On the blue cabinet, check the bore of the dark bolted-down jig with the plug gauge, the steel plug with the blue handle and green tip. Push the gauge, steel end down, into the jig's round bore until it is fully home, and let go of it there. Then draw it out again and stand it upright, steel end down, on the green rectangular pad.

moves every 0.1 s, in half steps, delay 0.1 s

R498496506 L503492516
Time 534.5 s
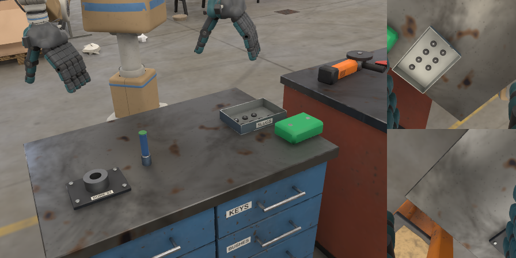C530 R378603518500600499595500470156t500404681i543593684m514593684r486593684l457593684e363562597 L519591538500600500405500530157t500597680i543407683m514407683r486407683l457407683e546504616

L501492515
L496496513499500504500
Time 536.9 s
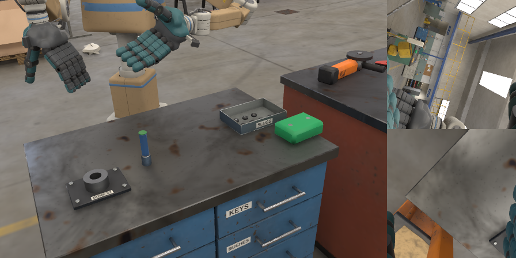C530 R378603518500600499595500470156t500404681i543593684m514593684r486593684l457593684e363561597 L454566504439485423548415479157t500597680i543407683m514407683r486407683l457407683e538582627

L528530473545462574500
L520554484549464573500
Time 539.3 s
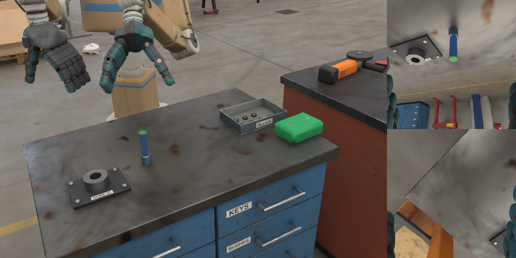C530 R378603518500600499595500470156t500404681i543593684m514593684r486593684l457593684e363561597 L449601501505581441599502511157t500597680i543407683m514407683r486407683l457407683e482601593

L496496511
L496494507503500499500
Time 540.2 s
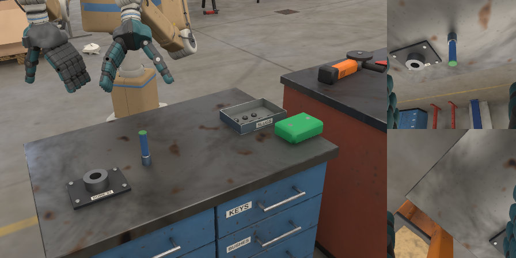C530 R378603518500600499595500470156t500404681i543593684m514593684r486593684l457593684e363561597 L448600503506583444599500511157t500597680i543407683m514407683r486407683l457407683e479600592

hold
hold
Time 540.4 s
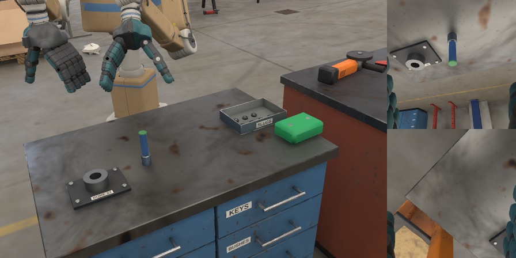C530 R378603518500600499595500470156t500404681i543593684m514593684r486593684l457593684e363561597 L448600503506583444599500511157t500597680i543407683m514407683r486407683l457407683e479600592

hold
R498500506 L499498504
R498508506e498498493 L499508504e498506493
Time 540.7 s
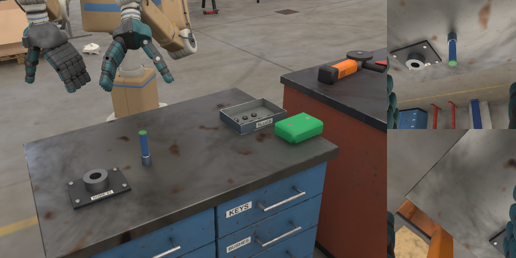C530 R378603518500600499595500470156t500404681i543593684m514593684r486593684l457593684e363561597 L448600503506583444599500511157t500597680i543407683m514407683r486407683l457407683e479600591

R498524506e498514493 L499524504e498524493
R498540506e498528493 L499540504e498538493
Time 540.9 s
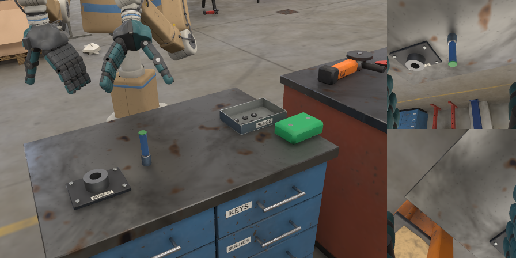C530 R378605518500600499595500470156t500404681i543593684m514593684r486593684l457593684e363562597 L448602503506583444599500511157t500597680i543407683m514407683r486407683l457407683e479601592

R498550506e497534495 L499548502500500500500e499544497
R498552506e499534496 L499552502e497544501
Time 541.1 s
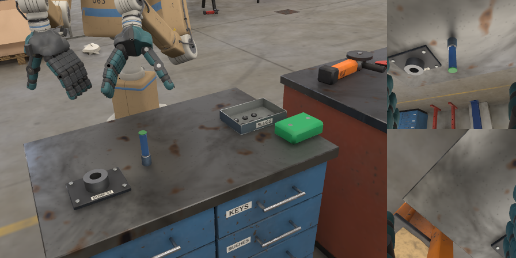C530 R378610518500600499595500470156t500404681i543593684m514593684r486593684l457593684e363567597 L448607503506583444599500511157t500597680i543407683m514407683r486407683l457407683e480605592

R498542506e497530495 L499542504e496540499
R498536506e498526493 L498536506e497538495
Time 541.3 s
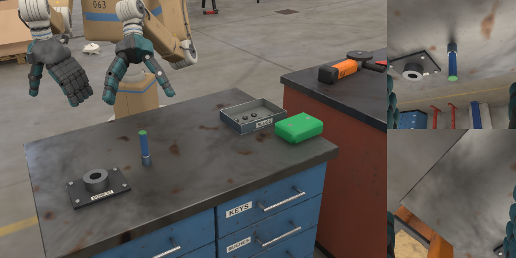C530 R378617518500600500595500470156t500404681i543593684m514593684r486593684l457593684e363575598 L448614503506583445599500511157t500597680i543407683m514407683r486407683l457407683e479613592

R498534506e498526493 L497534503e498536493
R498536506e498526493 L499536504e498538493
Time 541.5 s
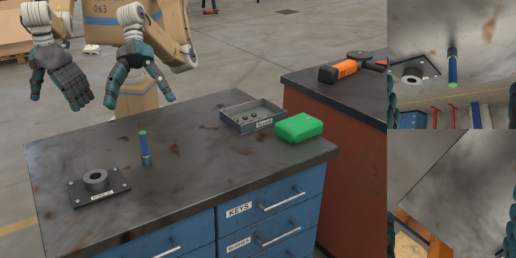C530 R378621518500600499595500470156t500404681i543593684m514593684r486593684l457593684e363579598 L448618503506583444599500511157t500597680i543407683m514407683r486407683l457407683e479617592

R499530504e497524491 L499528504e500534487
R499514504e497512491 L499512504e501520485
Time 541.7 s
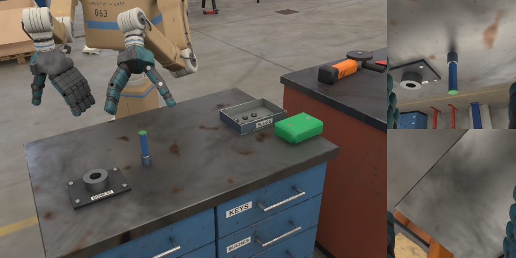C530 R378624518500600499595500470156t500404681i543593684m514593684r486593684l457593684e363581598 L448621503506583444599500511157t500597680i543407683m514407683r486407683l457407683e479619592

hold
hold
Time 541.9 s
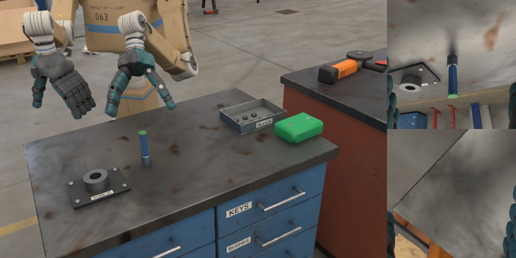C530 R378626518500600499595500470156t500404681i543593684m514593684r486593684l457593684e363585597 L448622503506583444599500511157t500597680i543407683m514407683r486407683l457407683e480623591

hold
hold
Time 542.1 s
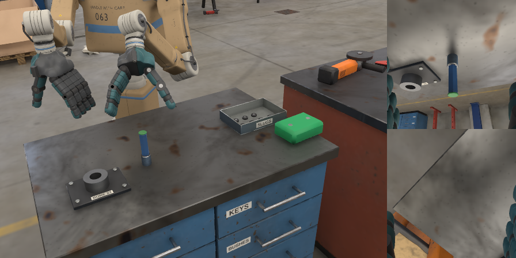C530 R378625518500600499595500470156t500404681i543593684m514593684r486593684l457593684e363584597 L448622503506583444599500511157t500597680i543407683m514407683r486407683l457407683e480622591

L501502492t500499500i500501500m500501500r500501500l500501500
L502506480500502500500t500493500i500507500m500507500r500507500l500507500
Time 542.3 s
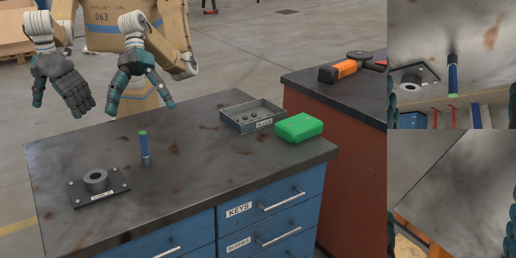C530 R378625518500600499595500470156t500404681i543593684m514593684r486593684l457593684e363584597 L448622503506583444599500511157t500597680i543407683m514407683r486407683l457407683e480622591

L504506474t500488500i500512500m500512500r500512500l500512500
L506506475500502500500t500489500i500512500m500512500r500512500l500512500
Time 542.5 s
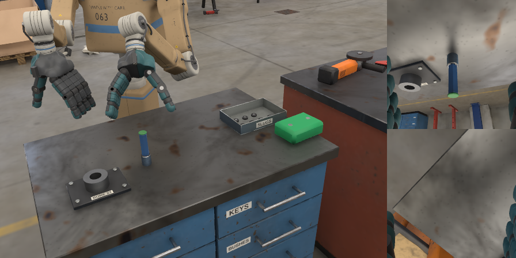C530 R378625518500600499595500470156t500404681i543593684m514593684r486593684l457593684e363584597 L449624500506583445599500510157t500593681i543411684m514411684r486411684l457411684e480622590

L504504476t500490500i500511500m500511500r500511500l500511500
L504504476500502500500t500490499i500511500m500511500r500511500l500511500
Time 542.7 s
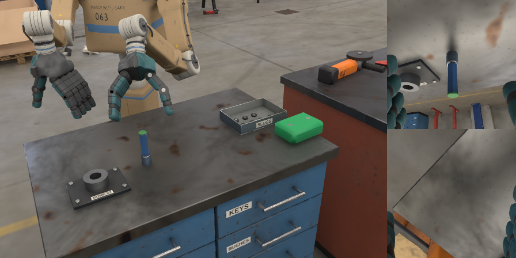C530 R378625518500600499595500470156t500404681i543593684m514593684r486593684l457593684e363584597 L450625496506583445600500510138t500585681i543421684m514421684r486421684l457421684e481620588

L503504478498504499500t500490500i500511500m500511500r500511500l500511500
L504504480t500490500i500511500m500511500r500511500l500511500
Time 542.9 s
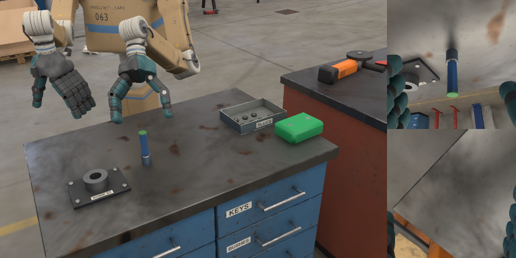C530 R378625518500600499595500470156t500404681i543593684m514593684r486593684l457593684e363584597 L450625494505583445600500509129t500580681i543426684m514426684r486426684l457426684e482620588

L503502491t500490500i500511500m500511500r500511500l500511500
Lt500490500i500511500m500511500r500511500l500511500
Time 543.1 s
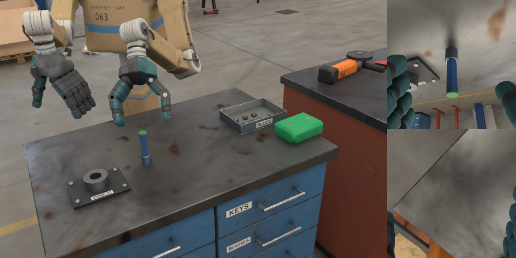C530 R378625518500600499595500470156t500404681i543593684m514593684r486593684l457593684e363585597 L450626492505583445600500508118t500575681i543432684m514432684r486432684l457432684e482619587

L499496504t500490500i500511500m500511500r500511500l500511500
Lt500490500i500511500m500511500r500511500l500511500
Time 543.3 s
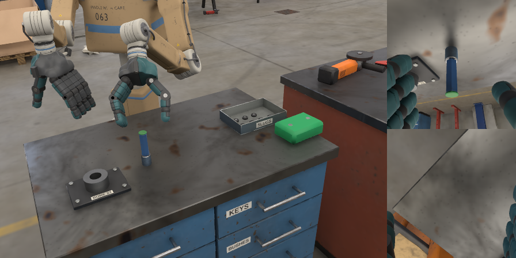C530 R378625518500600499595500470156t500404681i543593684m514593684r486593684l457593684e363585597 L450626492505583444600500508106t500570681i543439684m514439684r486439684l457439684e483619587

Lt500490500i500511500m500511500r500511500l500511500
Lt500490500i500511500m500511500r500511500l500511500
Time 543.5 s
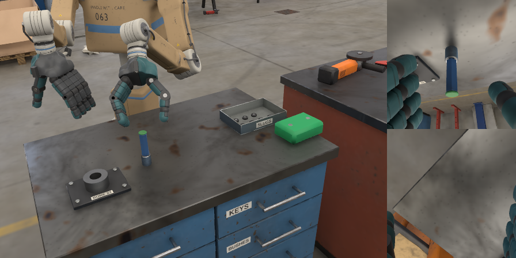C530 R378625518500600499595500470156t500404681i543593684m514593684r486593684l457593684e363585597 L450626492505583444600500508094t500565681i543445684m514445684r486445684l457445684e483619587

Lt500490500i500505500m500505500r500505500l500505500
Lt500490500i500505500m500505500r500505500l500505500
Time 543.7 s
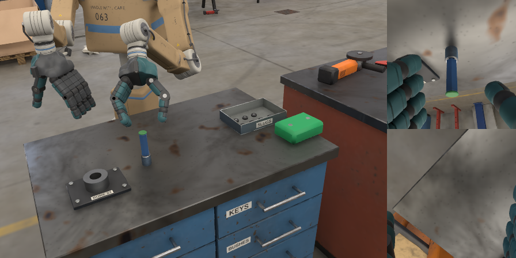C530 R378625518500600499595500470156t500404681i543593684m514593684r486593684l457593684e363584597 L450626492505583444600500508083t500560681i543451684m514451684r486451684l457451684e483619587

Lt500489500i500504500m500504500r500504500l500504500
Lt500500499i500502499m500502499r500502499l500502499
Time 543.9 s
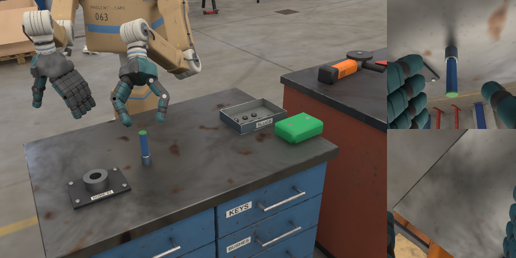C530 R378625518500600499595500470156t500404681i543593684m514593684r486593684l457593684e363584597 L450626492505583444600500508076t500555681i543453684m514453684r486453684l457453684e483619587

Lt500493499i500505499m500505499r500505499l500505499
Lt500497500i500501500m500501500r500501500l500501500
Lt500495500i500501500m500501500r500501500l500501500
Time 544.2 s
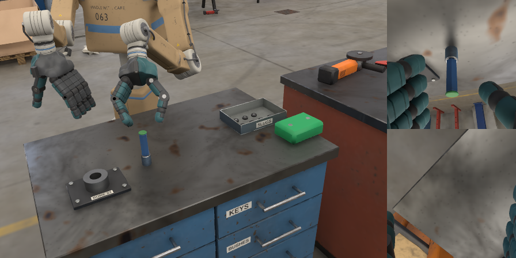C530 R378625518500600499595500470156t500404681i543593684m514593684r486593684l457593684e363584597 L450626492505583444600500508071t500552681i543455683m514455683r486455683l457455683e483619587

L499496502t500496499i500502500m500502500r500502500l500502500
L499502496t500499500i500501500m500501500r500501500l500501500
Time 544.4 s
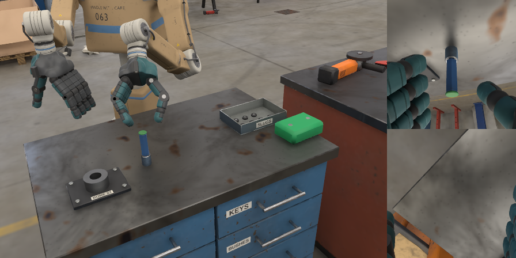C530 R378625518500600499595500470156t500404681i543593684m514593684r486593684l457593684e363584597 L450626492505583444600500508067t500549681i543456683m514456683r486456683l457456683e483619587

L500510487t500494500i500506500m500506500r500506500l500506500
L501518477t500489500i500511500m500511500r500511500l500511500
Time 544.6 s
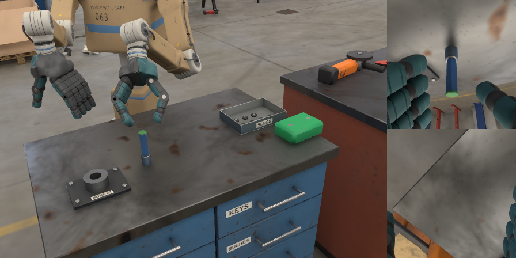C530 R378625518500600499595500470156t500404681i543593684m514593684r486593684l457593684e363584597 L451627491505583444600500508065t500548680i543457683m514457683r486457683l457457683e483619587

L501522471t500488500i500512500m500512500r500512500l500512500
L501528466t500488500i500511500m500511500r500511500l500511500
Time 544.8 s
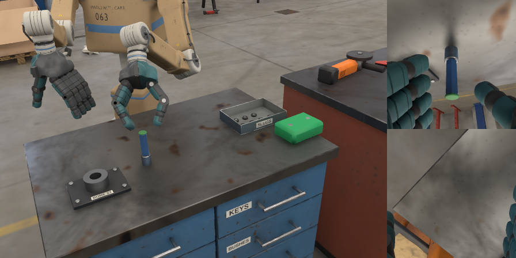C530 R378625518500600499595500470156t500404681i543593684m514593684r486593684l457593684e363584597 L451629488505583444600500508057t500545680i543462683m514462683r486462683l457462683e482619587

L500528468t500494500i500505500m500505500r500505500l500505500
L501524473t500495500i500503500m500503500r500503500l500503500
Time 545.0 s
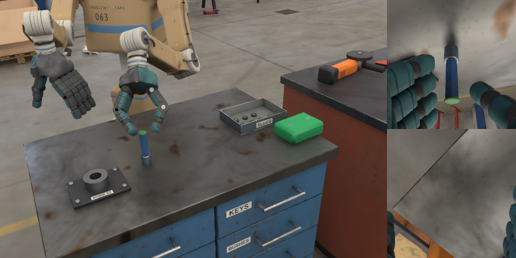C530 R378626518500600499595500470156t500404681i543593684m514593684r486593684l457593684e363585597 L451632484505583445600500508043t500538680i543469683m514469683r486469683l457469683e481618586

L500516481t500498500
L501508490t500492498i500503499m500503499r500503499l500503499
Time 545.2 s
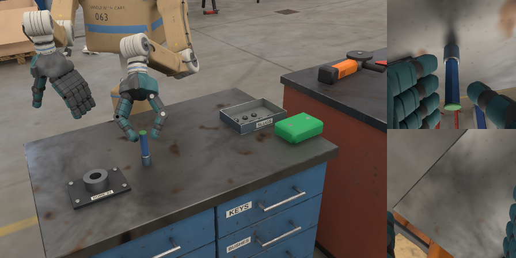C530 R378626518500600499595500470156t500404681i543593684m514593684r486593684l457593684e363585597 L451636481505583445600499508038t500535680i543471683m514471683r486471683l457471683e480618585

Lt500496500i500501500m500501500r500501500l500501500
Lt500495499i500502500m500502500r500502500l500502500
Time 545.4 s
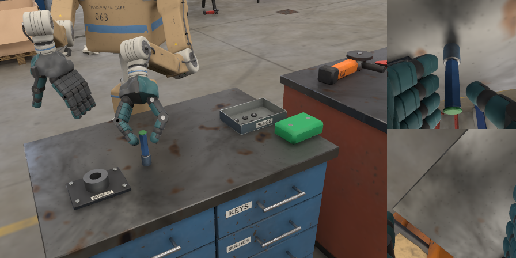C530 R378626518500600499595500470156t500404681i543593684m514593684r486593684l457593684e363585597 L451637479505583445600500508036t500534680i543472683m514472683r486472683l457472683e480617585

Lt500500501i500499501m500499501r500499501l500499501
Lt500500501i500501500m500501500r500501500l500501500
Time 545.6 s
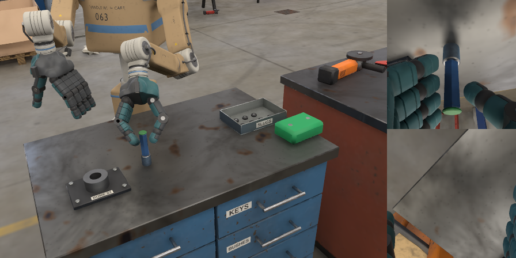C530 R378625518500600499595500470156t500404681i543593684m514593684r486593684l457593684e363585597 L451637479505583444600500508032t500531680i543473684m514473684r486473684l457473684e480617585

Lt500494500i500506500m500506500r500506500l500506500
Lt500488500i500512500m500512500r500512500l500512500
Lt500488500i500511500m500511500r500511500l500511500
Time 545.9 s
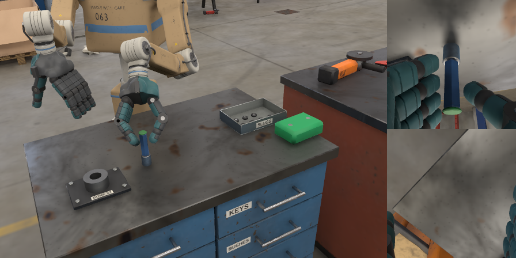C530 R378626518500600499595500470156t500404681i543593684m514593684r486593684l457593684e363585597 L451637479505583444600500508030t500530680i543474683m514474683r486474683l457474683e480617585

Lt500496499i500501500m500501500r500501500l500501500
Lt500491497i500502499m500502499r500502499l500502499
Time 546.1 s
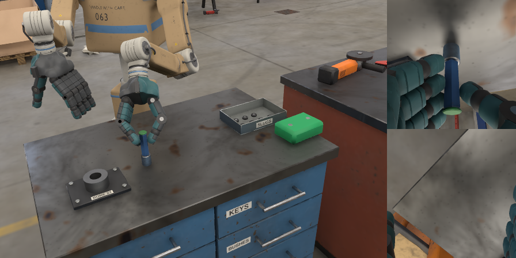C530 R378626518500600499595500470156t500404681i543593684m514593684r486593684l457593684e363585597 L451637479505583444600500508016t500524680i543482684m514482684r486482684l457482684e480617585

Lt500485493i500504497m500504497r500504497l500504497
Lt500485493i500506497m500506497r500506497l500506497
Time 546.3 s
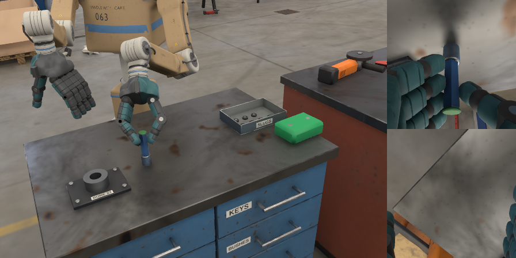C530 R378625518500600499595500470156t500404681i543593684m514593684r486593684l457593684e363585597 L451637479505583444600500508016t500523680i543481684m514481684r486481684l457481684e480617585

Lt500484494i500507498m500508498r500508498l500507498
Lm500508498r500508498
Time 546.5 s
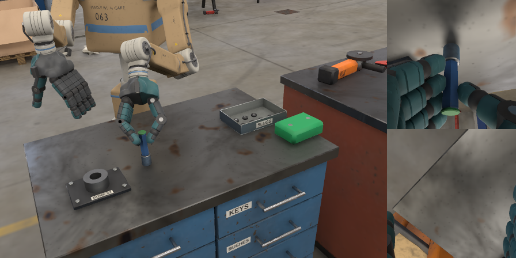C530 R378626518500600499595500470156t500404681i543593684m514593684r486593684l457593684e363585597 L451637479505583444600500508013t500520679i543482683m514481683r486482683l457482683e480617585

L499494504500500500500t500486495
hold
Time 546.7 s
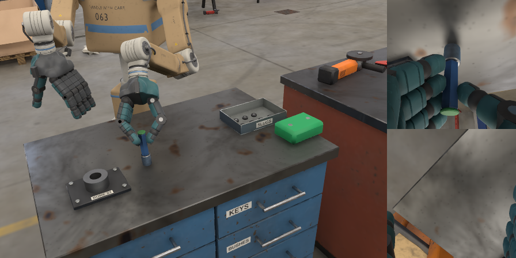C530 R378625518500600499595500470156t500404681i543593684m514593684r486593684l457593684e363585597 L451637479505583444600500508013t500520679i543482683m514482683r486482683l457482683e480617585

L499494502
L499484502
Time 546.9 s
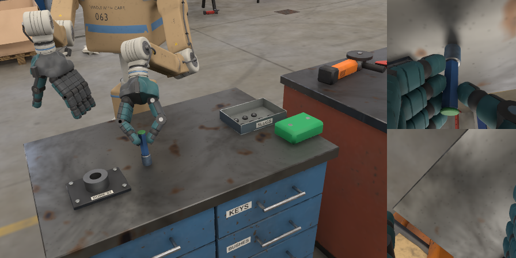C530 R378625518500600499595500470156t500404681i543593684m514593684r486593684l457593684e363585597 L451637479504583445600500508013t500520679i543482683m514482683r486482683l457482683e481617585

L499468502
L497450501
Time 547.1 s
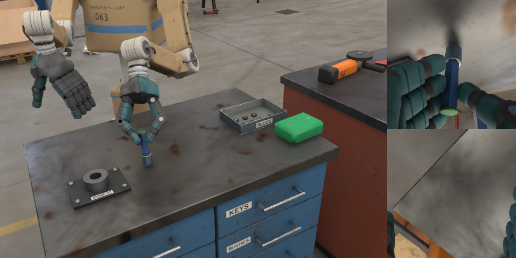C530 R378626518500600499595500470156t500404681i543593684m514593684r486593684l457593684e363585597 L451635479504583445600500508012t500520679i543482683m514482683r486482683l457482683e481616584

L497436503
L497432503
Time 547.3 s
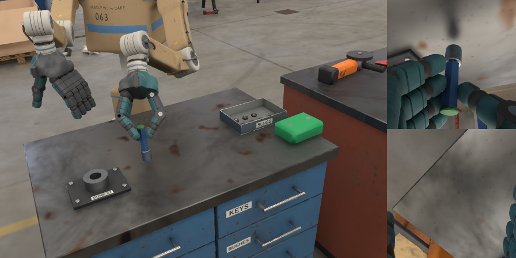C530 R378626518500600499595500470156t500404681i543593684m514593684r486593684l457593684e363585597 L451629479505583444600500508012t500520679i543482683m514482683r486482683l457482683e481614582

L492434499
L478446489497504501500
